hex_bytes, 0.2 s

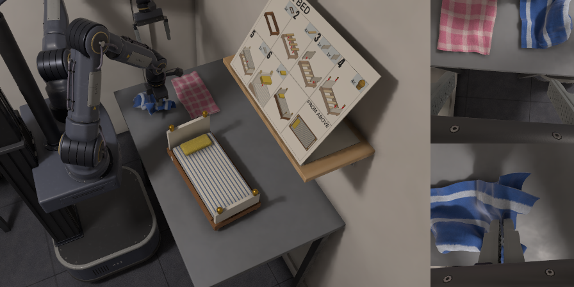R -208 1167 1056, -4 100 8, 41 8 -91, 3. L -239 1084 1320, 19 88 -43, -91 0 -41, 110. Base. Camera 2019, 1 81 59, 100 -1 0

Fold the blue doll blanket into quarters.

7F28E68B8800800800FFF800800800800800800002800800800
